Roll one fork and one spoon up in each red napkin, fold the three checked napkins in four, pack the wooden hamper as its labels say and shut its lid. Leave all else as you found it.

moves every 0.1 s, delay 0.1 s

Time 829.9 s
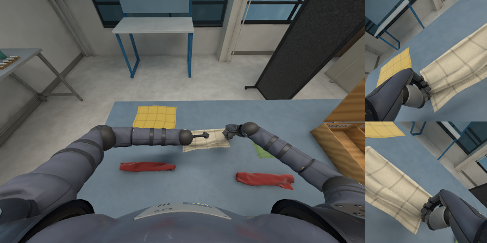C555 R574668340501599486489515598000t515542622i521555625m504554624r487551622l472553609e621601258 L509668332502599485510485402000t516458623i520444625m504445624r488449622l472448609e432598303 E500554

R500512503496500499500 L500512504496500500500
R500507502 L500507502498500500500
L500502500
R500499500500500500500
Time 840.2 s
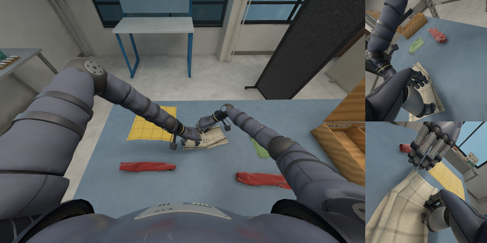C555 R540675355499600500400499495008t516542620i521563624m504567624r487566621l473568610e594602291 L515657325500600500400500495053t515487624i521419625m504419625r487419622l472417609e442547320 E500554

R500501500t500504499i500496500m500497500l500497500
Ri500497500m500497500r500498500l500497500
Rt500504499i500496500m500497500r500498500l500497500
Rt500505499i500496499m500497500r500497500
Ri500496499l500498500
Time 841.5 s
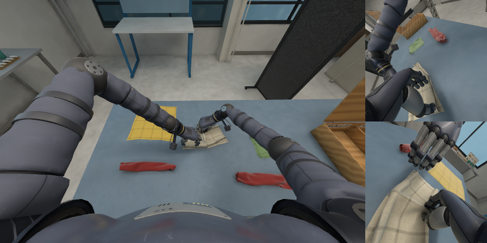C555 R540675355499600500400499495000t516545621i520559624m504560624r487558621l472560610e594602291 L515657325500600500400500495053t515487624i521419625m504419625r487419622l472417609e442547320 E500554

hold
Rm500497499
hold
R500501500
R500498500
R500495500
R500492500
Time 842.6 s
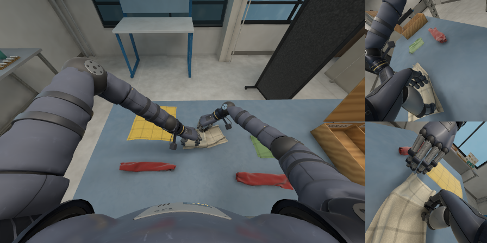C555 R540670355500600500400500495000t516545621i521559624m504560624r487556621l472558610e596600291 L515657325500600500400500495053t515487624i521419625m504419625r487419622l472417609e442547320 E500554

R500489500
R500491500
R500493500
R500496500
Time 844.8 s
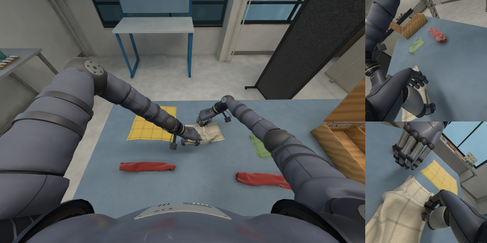C555 R540667363500600500400500495000t516545621i521559624m504560624r487556621l472558610e589598297 L515657325500600500400500495053t515487624i521419625m504419625r487419622l472417609e442547320 E500554

R500508496
R500509495500500501500
R501510494500500501500
R500510495
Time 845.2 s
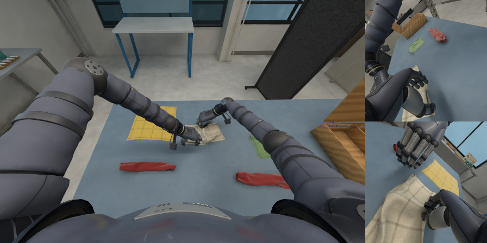C555 R540670362498600500400498495000t516545621i521559624m504560624r487556621l472558610e589599296 L515657325500600500400500495053t515487624i521419625m504419625r487419622l472417609e442547320 E500554

R500509496500500501500
R500507497t500507497
R500506498t500503499i500496499m500498500r500501500l500501500
R500503499500500499500t499492502i500501501m500502501r500506500l500506500
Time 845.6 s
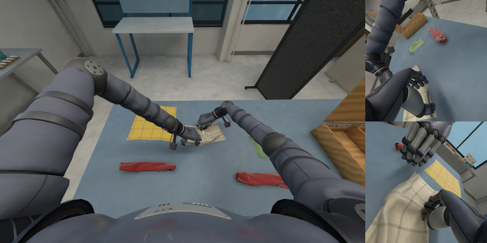C555 R540674360497600500400497495000t516545621i521559624m504560624r487556621l472558610e589601295 L515657325500600500400500495053t515487624i521419625m504419625r487419622l472417609e442547320 E500554

R500501499t499481503i500509501m500509501r500513500l500510500
R500501499500500499500t499486503i500505501m500504501r500506500l500506500
R500502500500500499500t499481501i500513500m500510500r500510500l501509500 L498500501500498500500
R501502500t499488501i500504500m500502500r500502500l500503500 L496499503500495500500
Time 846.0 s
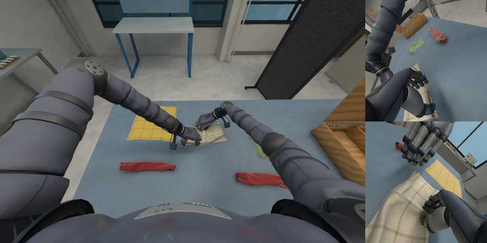C555 R540674360498600500400498495018t515532624i521565625m504565625r487566621l472567610e589601295 L515657325500600500400500495053t515487624i521419625m504419625r487419622l472417609e442547320 E500554

R501502500500500499500t500480500i500510500m500509500r500509500l500510500 L495498504500493500500
Rt500488500i500502500m500503500r500503500l500504500 L494498504500492500500
Rt500482499i500509500m500511500r500510500l500511499 L493498504500492500500
R501502499t500490499i500504500m500505500r500504500l500504499 L493498505500491500500
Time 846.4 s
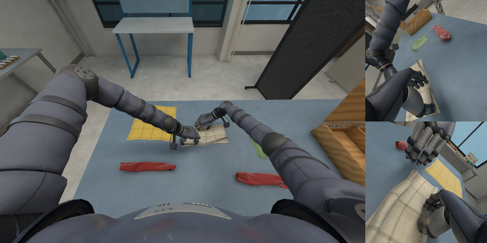C555 R540674360499600500400499495043t515516624i521574625m504573625r487574622l472575610e589601295 L513657326500600500401500486053t515487624i521419625m504419625r487419622l472417609e434552319 E500554

Rt500484498i500513500m501513500r500511500l500511500 L493498506500491500500
R500500499t500490499i501512500m501511500r500507500l501504500 L493499506500490500500
R500490499t500495500i501517499m501515499r500510500l501506499 L493498506500489500500
R500479500500501499500t500507501i500507499m500508499r500503500l500503499e514491500 L492498506500489500500
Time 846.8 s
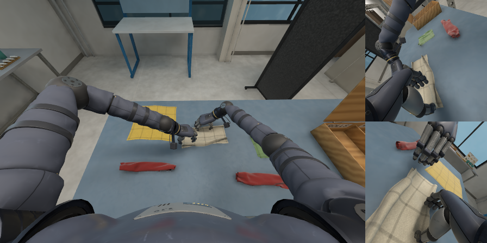C555 R540674360499600500400499495071t515499623i521585625m504585625r487584622l473586610e589601295 L510656328500600500404500473053t515487624i521419625m504419625r487419622l472417609e424559317 E500554

R500478501500504499500i500498500m499500500 L493498506500489500500
R502484500500507500500t500505501i500493501m499495501r500498500l500499500 L494499506500488500500
R504489499500510500500t500505501i500494501m500495501 L494499507501487500500
R505491500500512500500t500505500i500495500m500495500r500497500l500498500 L494499508501487500500i500501500m500501500r500501500
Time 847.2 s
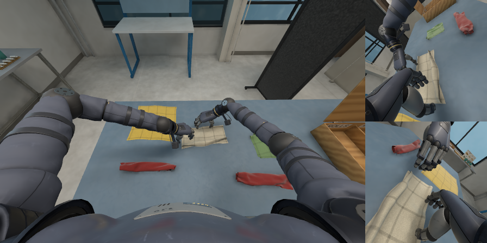C555 R540667360500600500400500501069t515505624i521588625m504590625r487587622l473588609e595598294 L507655331500600499410500456053t515487624i521419625m504419625r487419622l472417609e417565313 E500554

R508492500500514500500t500501500i500501500m500499500 L496500507500487500500
R511493500500516500500t500505500i500498500m500499500r500497500l500498500 L497500507500487500500t500499500m501500500l500501500
R514493501500516500500t500502500i500497500m500497500 L498500508500487500500m500501500
R516494501500516501500t500504500i500498500m500499500r500498500l500498500 L499500508500487500500
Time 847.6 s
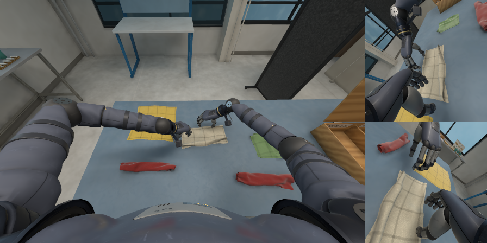C555 R544663360500600500402500521062t515509624i521586626m504586625r487584622l473586609e602598289 L505655334500600500420500440052t515487624i521420625m504420625r487419622l472417609e414572310 E500554

R518495501500517501500t501510500i500495500m500497500 L500500509500487500500
R520496500500518500500t500501500i500499500m500499500r500499500l500499500 L500500509500487500500t500499500i500501500r500501500
R520496500500518500500t500505500i500496500m500497500r500499500 L500501508500486500500
R519497501500518500500t500497500i500499500m500496500r500498500l500499500 L500502508501486500500l500501500
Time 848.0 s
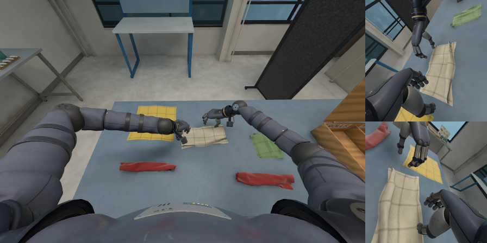C555 R551661360500600500411500545051t515517624i521581626m504583625r487582622l473584609e609597283 L505655338500600499434500425051t515486624i521420625m504421625r487420622l472418609e414576309 E500554

R518498501500519500500t500498500m500497500 L501502509501487500500i500501500m500501500e508507501
R516499500500519500500t500498500i500499500m500497500r500498500l500498500 L500503509500487500500m501500500r500501500
R515500500500519500500 L500502509500487500500t500495500i500503500m500501500
R513500500500518500500m501500500r500498500l500498500e509497491 L501503508500488500500t500499500i500501500r500501500l500501500
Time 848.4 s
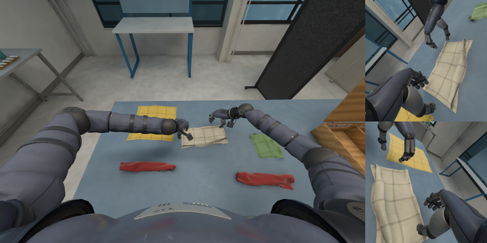C555 R559660360500600500427500568050t515515624i521579626m504580625r487580622l473582609e615596277 L505656342500600500450500413049t515485624i521421625m504421625r487421622l472419609e417580309 E500554

R512500500500518500500t500505500i500497500m500499500r500499500 L501503508500488501500t500495500i500503500m500502500
R512500500500518500500t500502500i500499500m500498500r500499500l500499500 L501503508500488501500t500501500i500501500r500501500l500501500
R511501500500518500500t500505500i500497500 L501503508500488500500t500501500i500499500
R511501501500517500500t499500500i500499500m499500500r500499500l500499500 L501504508500489500500i500499500r500501500l500501500
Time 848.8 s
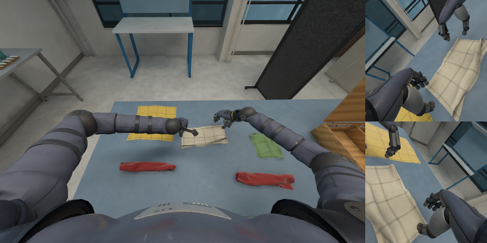C555 R565660360500600500448499585046t515517624i521577626m504578625r487579622l473580609e618596273 L506657346500600500467500406043t515482625i521424625m504423625r487421622l472420609e421583309 E500554

R509501500500516500500t500499500m500499500 L501504508501489500500
R509501500500516499500t500499500r500499500l500499500 L501504508501490500500t500499500i500501500r500501500
R508501500500515499500 L502504507500490500500t500499500m500501500
R508501500500514500500r500499500l500499500 L502503506500491500500m499500500r500501500l500501500
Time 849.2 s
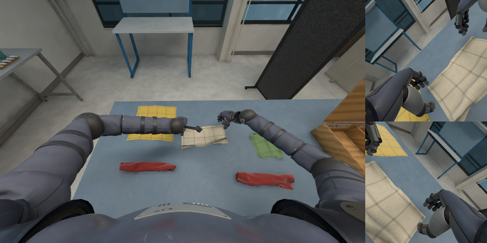C555 R569660361500600500468499595044t515517624i521576626m504577625r487578622l473580609e618598270 L506659349500600500481500402046t515483625i521423625m504423625r488422622l472420609e425587308 E500554

R507501500500513500500 L502503506500491500500m500501500e511502502
R506501500500512500500 L502503506500492500500
R505501500500510500500 L501503506500493500500
R504501500500508500500 L501503504500494500500
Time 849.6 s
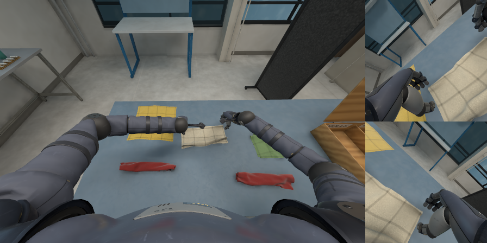C555 R572661361500600501490499600044t515517624i521576626m504576625r487577622l473579609e617601268 L507660352500600500496500400044t515483625i521424625m504424625r488423622l472421609e430588309 E500554

R502501500500505500500 L501502502
hold
hold
hold
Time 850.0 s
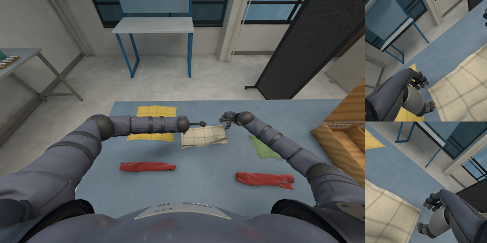C555 R573661361500600501498499600044t515517624i521576626m504576625r487577622l473579609e616602268 L507661353500600500501500400044t515483625i521424625m504424625r488423622l472421609e432589309 E500554

hold
hold
hold
R499500500
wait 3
R499499500500497500500 L500499497500503500500
R497499500500494500500t500499500i500501500r500501500l500501500 L500498494500506500500t500501500i500499500m500499500r500499500l500499500
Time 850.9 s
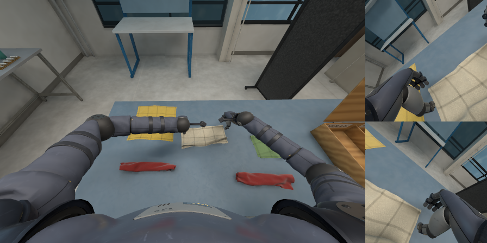C555 R573661361500600501498499600044t515517624i521576626m504576625r487577622l473579609e616602268 L507661353500600500501500400044t515483625i521424625m504424625r488423622l472421609e432589309 E500554

R496500500500491500500 L500498493500508500500
R495500500500490500500i500501500m500501500 L500498492500509500500m500498500
R495500500500489500500t500499500i500501500r500501500l500501500 L500498491500510500500m500499500
R494500500500489500500t500498500i500502500m500502500r500502500l500502500 L500498490500511500500t500501500i500499500m500499500r500499500l500499500
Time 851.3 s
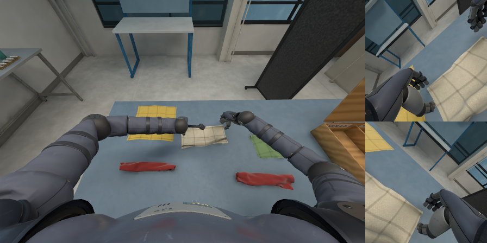C555 R572661361500600500486500599045t515517624i521577626m504577625r487578622l473580609e617600269 L507661350500600500490500400046t515483625i521423625m504423625r488422622l472421609e429588309 E500554

R493500500500488500500 L499498491500512500500m500499500
R493500500500487500500t500498500i500502500m500502500l500502500 L500498490500513500500t500502500i500498500m500498500r500498500l500498500e490491501
R492499501500486500500r500501500 L500498490500513500500m500499500
R491499500500485500500t500498500m500502500r500501500 L501498490500514500500t500502500m500499500r500498500l500498500
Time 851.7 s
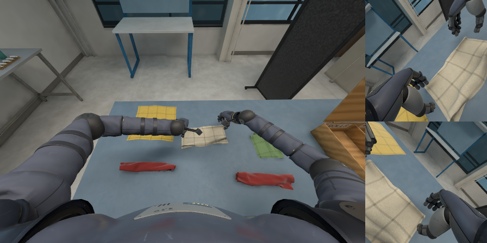C555 R569661361500600500469500595049t515515624i521579626m504579625r487579622l472582609e617598270 L507660346500600500473500404048t515484625i521422625m504421625r487421622l472419609e424586308 E500554

R490500500500485500500i500501500m500501500 L500499490500514500500i500499500
R490500500500485500500i500501500m500501500r500501500l500501500 L500499491500514500500i500499500m500499500
R489500500500484500500r500501500 L500499491500515500500i500499500m500499500
R489499500500484500500 L500499491500516500500t500501500i500499500m500499500r500499500l501499500
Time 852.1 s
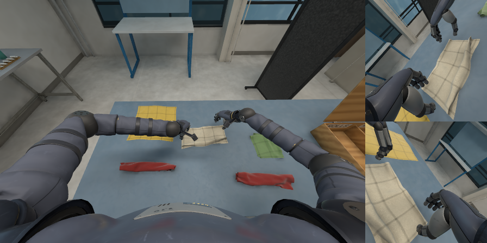C555 R565661361500600500448500586052t515513624i521580626m504580625r487580622l472582609e617596274 L508659342500600500454500411051t515486625i521420625m504420625r487420622l472418610e420583308 E500554

R488500500500484500500 L500499492499516499500e493488503
R488500500500484501500 L500499493499516499500e495486504
R488500500500484501500 L500499493500515500500e496486504
R487501499500483500500 L501500494500516500500
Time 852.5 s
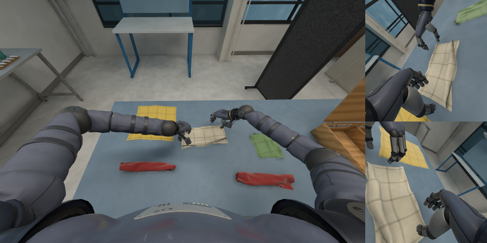C555 R560661361500600500429500571052t515513624i521580626m504581625r487581622l472583609e615595278 L507659339500600500434500425052t514487625i521420625m504420625r487419622l473417609e417578309 E500554

R486502499500483500500 L502500495500516500500
R486502500500484500500 L504500495500516500500
R486503500500484500500 L508501495499516500500
R486504499500484500500 L511501496499515500500
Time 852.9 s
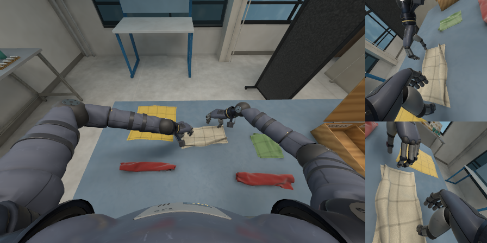C555 R554662361500600500414500551052t515513624i521580626m504581625r487581622l472583609e611596282 L508659336500600500418500443052t514487625i521420625m504420625r487419622l473417609e418573312 E500554

R486505499500485500500 L514502497500515500500
R486505499500486500500 L515502497500515500500
R485504500500486500500e485499513 L517502498500514500500
R486505500500487500500 L518503498500514500500
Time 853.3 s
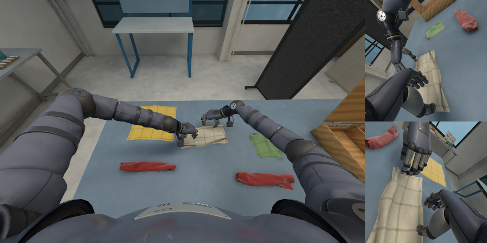C555 R548664361499600500405499530052t515513624i521580626m504581625r487581622l472583609e604598287 L514660334500600500407500463052t514487625i521420625m504420625r487419622l473417609e427565316 E500554

R487505500500488499500 L519504498500514500500
R488505499500488499500 L518503500500512500500
R490504499500490500500e490501506 L517502502500509500500e554474502
R491503499500492500500e488500507 L516503502500506500500
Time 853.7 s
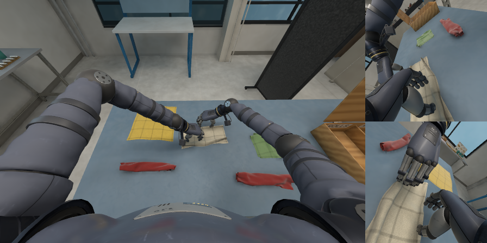C555 R543666361500600500401500514052t515513624i521580626m504581625r487581622l472583609e598598292 L521661333500600500402500480052t514487625i521420625m504420625r487419622l473417609e448552320 E500554

R491502500500493500500e491499504 L517506499499505500500e522505498
R490502500500493500500e488499507 L521507501500505500500e520511497
R492504499499493500500 L524510502500505500500e519516496
L526509503500505500500e521515495
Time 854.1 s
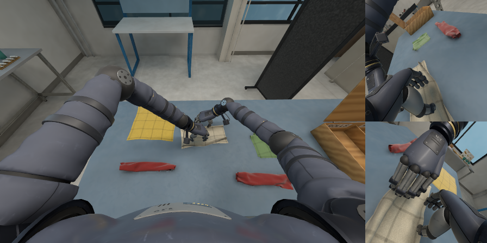C555 R538667361500600500400500500052t515513624i521580626m504581625r487581622l472583609e593598295 L530664334500600500400500491052t514487625i521420625m504420625r487419622l473417609e460552319 E500554

R500501500500499500500 L522509501500504500500e518514495
L513505500e509509497
hold
R498499500
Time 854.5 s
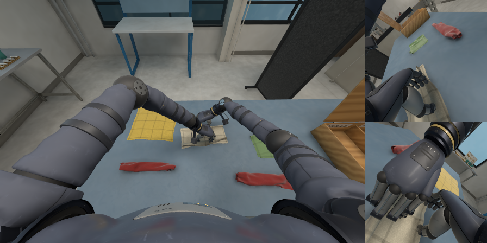C555 R537668361500600500400500497052t515513624i521580626m504581625r487581622l472583609e591598296 L538667335499600500400499497052t514487625i521420625m504420625r487419622l473417609e467558317 E500554

hold
hold
hold
R501500500 L501500500
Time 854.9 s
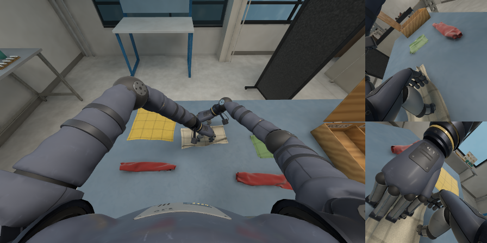C555 R537668361500600500400500497052t515513624i521580626m504581625r487581622l472583609e591598296 L538667335500600500400500497052t514487625i521420625m504420625r487419622l473417609e468558317 E500554

R501500500
R501500500 L500499500
hold
hold
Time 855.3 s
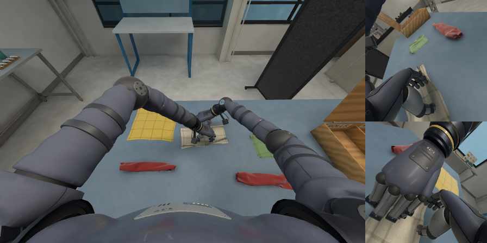C555 R537668361500600500400500497052t515513624i521580626m504581625r487581622l472583609e591598296 L538667335500600500400500497052t514487625i521420625m504420625r487419622l473417609e468558317 E500554

R500501500 L500501499
R500503500 L500503499
R499505500 L500506500
R499507500 L500509500
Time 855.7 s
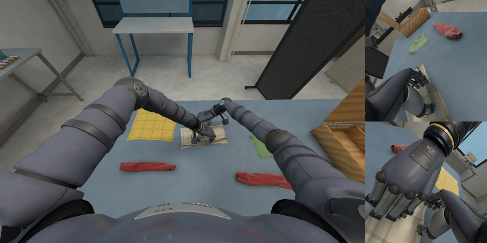C555 R537669361500600500400500497052t515513624i521580626m504581625r487581622l472583609e591598296 L538668335500600500400500496052t514487625i521420625m504420625r487419622l473417609e467559317 E500554

R500509500 L500510500
R501510499 L500510500e496514499
R500509499 L500510500e496515499
R499508500 L499510500e497511498
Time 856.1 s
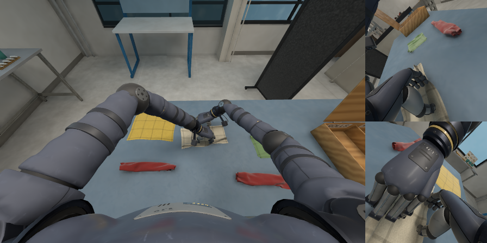C555 R537672361500600500400500497052t515513624i521580626m504581625r487581622l472583609e589599296 L539672335500600500400500497052t514487625i521420625m504420625r487419622l473417609e467563317 E500554

R499506500 L500508500
hold
hold
R501502500 Lt501500500
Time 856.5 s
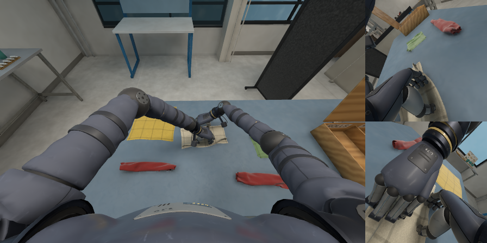C555 R537675361500600500400500497052t515513624i521580626m504581625r487581622l472583609e587600297 L539675335500600500400500497053t514487624i521420625m504420625r487419622l473417609e467567317 E500554

Ri500501500 Li500499500m500499501
Rt501500500i500499500r500497500l500497500 Li499500500r500503500l500503500
Rt501508500i500496500m500498500r500494500l500494500 Lt501492499i500504500m500501500r500506500l500506500
Rt501515498i500492499m500496499 Lt501485498i500508499m500503499
Rt501520497i500490499m500494499r500496500l500497500 Lt501480497i500510499m500506499r500504500l500504500
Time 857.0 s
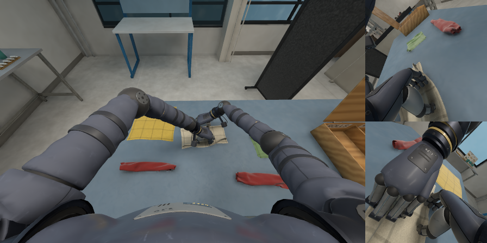C555 R537674361500600500400500497051t515514624i521580626m504580625r487578622l472580609e587600297 L539674335500600500400500497051t515486624i521421625m504420625r487422622l473420610e467567317 E500554

R500502500t501514498i500492499m500494500r500496500l500496500 L499502501500500500500t501487498i500508499m500506500r500504500l500504500
Rt500506499i500494499m500495500r500495500l500494500 Lt500492499i500506500m500506500r500505500l500505500
Rt500499501i500497500m500496500r500494500l500494500 L499501500t500499500r500506500l500506500
Rt500497501m500497500r500494500l500495500 Lt500502501m500503500r500506500l500506500
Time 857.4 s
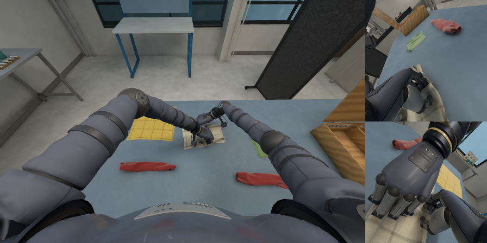C555 R537675361500600500400500497023t516532622i521569624m504572624r487571622l472573609e587600297 L539675335500600500400500497022t516467622i521431624m504428624r487429622l473427609e467567316 E500554

Rt500497501r500497500 Lt500504501r500503500l500503500
Rt500494501i500502500m500500501r500502500l500501500 Lt499506502i500498501m500500501r500499500l500499500e497503500
Rt499492502i500504501m500502501r500505500l500505500 Lt499509502i500496501m500498501r500495500l500495500
Rt499491502i500504501r500506500l500506500 Lt499509502i500495501m500497501r500494500l500494500
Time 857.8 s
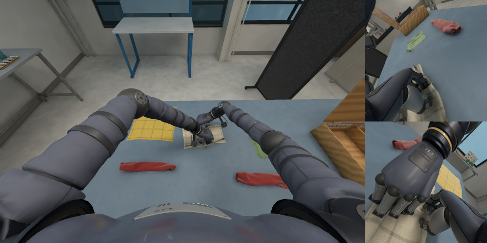C555 R537675361499600500400499497027t516528623i521569624m504571625r487569622l472570609e587600297 L539675335500600500400500497026t515472623i521432625m504430625r487431622l473430610e466568317 E500554

Rt499492501m500503500 Lt500508501i500495501
Rt500493500i500502500 Lt500506500i500496500
Rt500494500i500501500m500501500 Lt500505500m500498500
Rt500495500 Lt500504500
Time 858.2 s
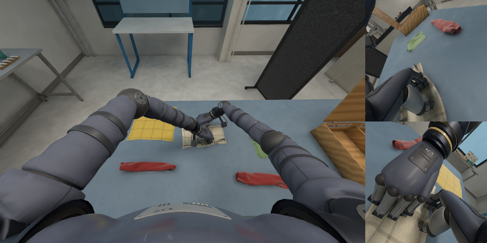C555 R537675361500600500400500497037t515521624i521572625m504573625r487574622l472575609e587600297 L539675335500600500400500496037t515479624i521427625m504427625r487426622l473425610e466568317 E500554

Rt500502500i500499500r500494500l500495500 Lt501496500i500502500m500501500r500506500l500506500
Rt501511498i500495499m500498499 Lt501488498i500506499m500503499
Rt501518497i500492499m500496499 Lt502481496i500510498m500505499
Rt501518496i500491498m500496499 Lt501483496i500509498m500504499r500502500
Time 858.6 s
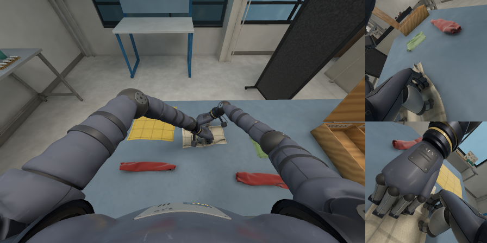C555 R537675361500600500400500497030t515526623i521570625m504572625r487568622l472571609e587600297 L539675335500600500400500496028t515473623i521431625m504429624r487432622l472430610e466568317 E500554

Rt501512497i499493498m500496499r500498500l501497500 Lt501489497i500506499m500504500r500502500l500502500
Rt501508498i499494499m500495500r500497500l501496500 Lt500494499i500504500m500504500r500503500l500503500
Rr500497500l500496500 Lt500496499i500504500m500504500r500504500l500504500
Rt500503500i500497500m500496500r500497500l500497500 Lt500496500i500504500m500503500r500504500l500504500e495504500
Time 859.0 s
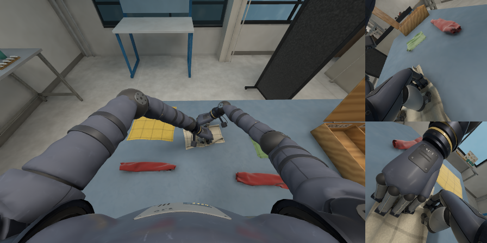C555 R537675361500600500400500497007t517541620i520561623m504566624r487566622l473567609e587600296 L539675335500600500400500497007t516458620i521439623m504434624r487435622l472433610e466568316 E500554

Rt500503500i500497500m500496500r500496500l500497500 Lt500496499i500504499m500503500r500504500l500504500
Rt500504499i500496499r500496500l500497500 Lt500496499i500504499m500503500r500503500l500503500
Rt500505499m500497500r500497500l500497500 Lt500495499i500505499m500503500r500503500l500503500
Ri500495499m500496499r500497500l500497500 Lm500503500
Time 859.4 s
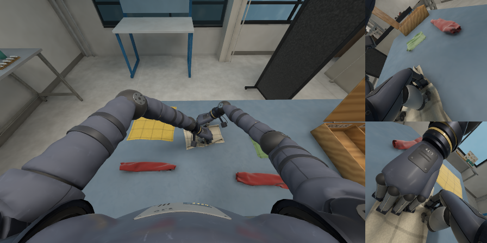C555 R537675361500600500400500497004t517543620i520559623m504563624r487562622l472564609e587600296 L539675335500600500400500497003t516457620i521441624m504438624r487439622l472437610e465569316 E500554

Rt500505498 Lt501495499i500506499m500503500r500502500l500502500
Rt500506498r500498500l500498500 Lt501494498r500502500l500502500
Ri500495499m500497500l500498500 Lt501493497i499507498m500503499r500503500l500502500
Rt500507498r500499500 Lt500492497m500503499l500502500
Ri500494499r500498500l500498500
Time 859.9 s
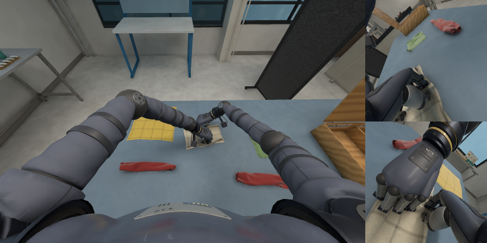C555 R537675361500600500400500497001t517543621i520558624m504561624r487558622l472561609e587600297 L539675335500600500400500497001t516457621i521441624m504440624r487442622l472440610e464569317 E500554

Rt500508497i500493498m500497499 Li500507498
Rt500509497r500498500l500498500 Lt501492497
Rm500497499 Lm500503499l500501500
Ri500493498 Lr500501500
Rm500497499r500499500 Li500508498
Rt500509496i500492497l500499500 Lt501491497
Rt500510496m500497499r500499500
Li499508497m500503499r500501500l500501500
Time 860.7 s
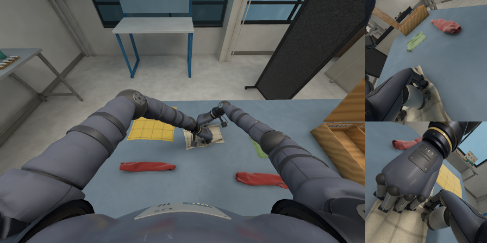C555 R537675361500600500400500497000t517543622i521558625m504558624r487555622l472557609e587600297 L539675335500600500400500496001t516457622i521442625m504441624r487444622l472443610e464569317 E500554

R500501500t500509496 L500501500m500504499
R500500500i499492498 L500500500
R500499500t500509497 L500499500e495502500
R500497500 L500497500r500501499e494502501
R500493500m501497499r500499500l500499500 L499494500e497497502
R500489500t500510496i500492497 L500489500r500501500
